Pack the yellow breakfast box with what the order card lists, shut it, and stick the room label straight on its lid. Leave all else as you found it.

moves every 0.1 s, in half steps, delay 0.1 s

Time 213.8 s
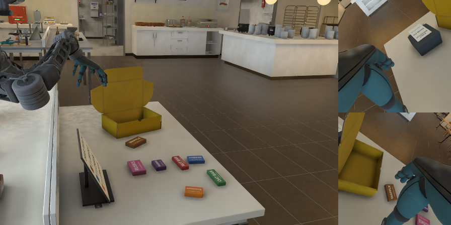C518 R414587604500600500594500533096t515488623i521606624m504606625r487607622e386573511 L374601725500600500405500467096t515512623i521394624m504394625r487393622e286613729

hold
R500498500 L500496500
R500490500e500490500 L500488500e500490500
R500478500e500478500 L500478500e498478500
R500466500e500466500 L500468500e498466500
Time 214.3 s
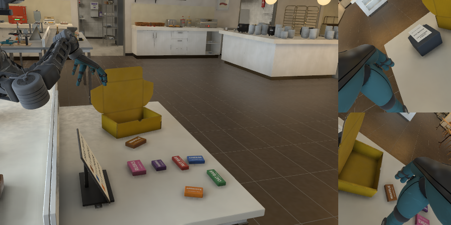C518 R414584604500600500594500533096t515488623i521606624m504606625r487607622e386570511 L374599725500600500405500467096t515512623i521394624m504394625r487393622e286611729

R500460500e500460500 L500460500e500460500
R500450500e500454502 L500450500e504454501
R500446500e502452502 L500446500e506450501
R500450500e500452500 L500452500e502454500
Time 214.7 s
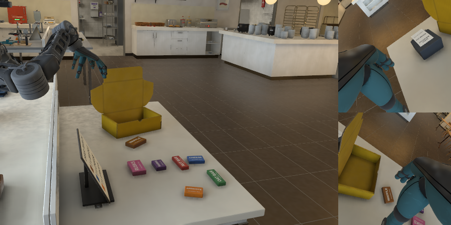C518 R414574604500600500594500533096t515488623i521606624m504606625r487607622e386561511 L374589725500600500405500467096t515512623i521394624m504394625r487393622e286602729

R500454500e500454500 L500454500e502456500
R500458500e500458500 L500458500e500458500
R500458500e500458500 L502458500e500458500
R500458500e500458500 L500458500e500458500
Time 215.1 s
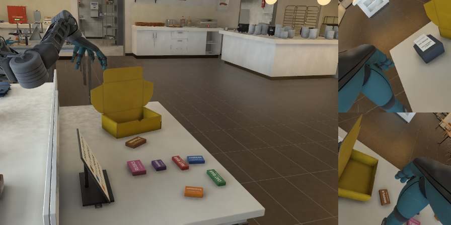C518 R414565604500600500594500533096t515488623i521606624m504606625r487607622e386551511 L374579725500600500405500467096t515512623i521394624m504394625r487393622e287592729

R500460500e500458500 L500460500e498458500
R500458500e500458500 L500460500e498458500
R500458500e500458500 L500458500e500456500
R500456500e500456500 L500456500e500456500
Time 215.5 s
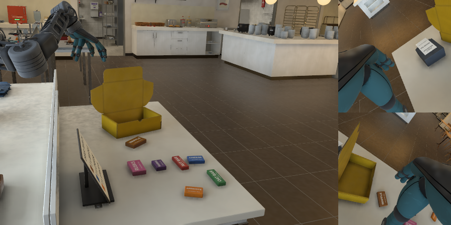C518 R414556604500600500594500533096t515488623i521606624m504606625r487607622e386542511 L374570725500600500405500467096t515512623i521394624m504394625r487393622e286583729

R500458500e500456500 L500456500e500456500
R500456500e500456500 L500456500e500456500
R500456500e500456500 L500456500e500456500
R500456500e500456500 L500456500e500456500
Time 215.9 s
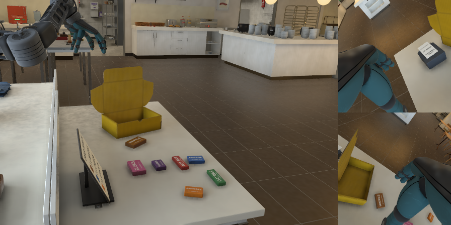C518 R414546604500600500594500533096t515488623i521606624m504606625r487607622e386533511 L374561725500600500405500467096t515512623i521394624m504394625r487393622e287574729

R500458500e500458500 L500458500e500458500
R500458500e500458500 L500460500e500460500
R500460500e500460500 L500462500e498460500
R500468500e498462498 L500468500e494462499
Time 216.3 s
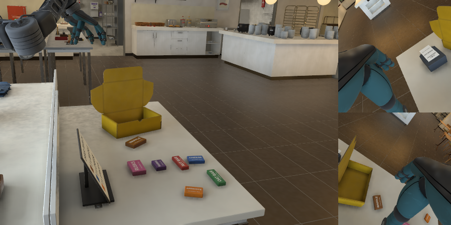C518 R414537604500600500594500533096t515488623i521606624m504606625r487607622e386524511 L374552725500600500405500467096t515512623i521394624m504394625r487393622e286565729

R500478500e498470498 L500478500e492472498
L500488500e497486497
L500496500
hold
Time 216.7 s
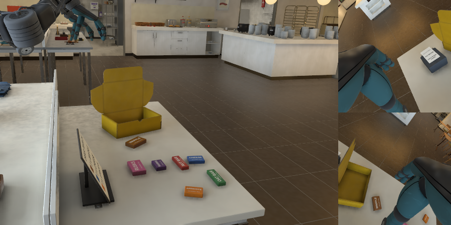C518 R414535604500600500594500533096t515488623i521606624m504606625r487607622e386520511 L374549725500600500405500467096t515512623i521394624m504394625r487393622e285561729

R500498500
hold
hold
B503500499
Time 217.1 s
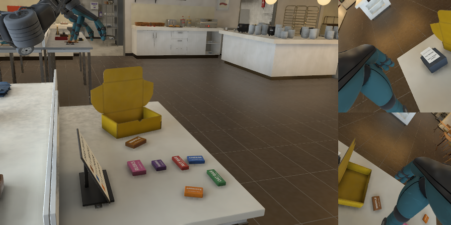C518 R414535604500600500594500533096t515488623i521606624m504606625r487607622e386520511 L374549725500600500405500467096t515512623i521394624m504394625r487393622e286561729

B511500498
B521500496
B532500494
B541500492
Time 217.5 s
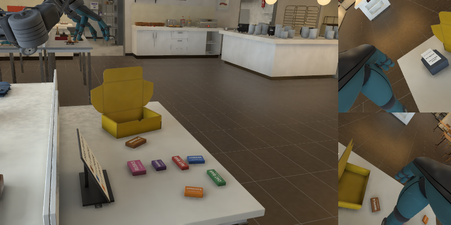C518 R421535605500600500595500532096t515488623i521606624m504606625r487607622e393520512 L383549726500600500405500468096t515512623i521394624m504394625r487393622e294561731

B549500490
B556500489
B562501488
B566502487
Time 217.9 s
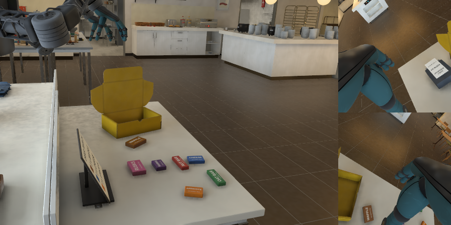C518 R447535608500600500596500528096t515488623i521606624m504606625r487607622e412520516 L413549731500600500404500472096t515512623i521394624m504394625r487393622e320561738

B569502486
B570503486
B569504486
B567504487
